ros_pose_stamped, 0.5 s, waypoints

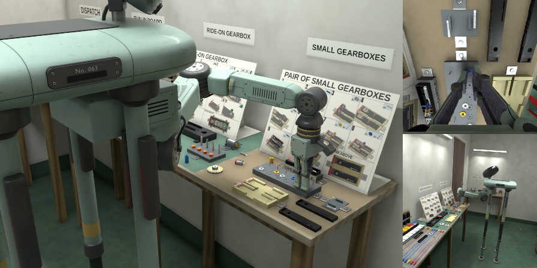R 643 -140 40, 0 0 -100, -100 1 0, 10. Base. Camera -285 -774 628, 60 71 -37, 76 -65 -1
pose: {position: {x: 0.6432, y: -0.1401, z: 0.0400}, orientation: {x: 0.703, y: -0.711, z: 0.000, w: 0.001}}
gripper: {position: 0.0100}
base: {forward: 0.0000, left: 0.0000, turn_left: 0.000}

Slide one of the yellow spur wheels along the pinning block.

pose: {position: {x: 0.6573, y: -0.0930, z: 0.0841}, orientation: {x: 0.703, y: -0.711, z: 0.000, w: 0.001}}
gripper: {position: 0.0140}
base: {forward: 0.0000, left: -0.0001, turn_left: 0.000}
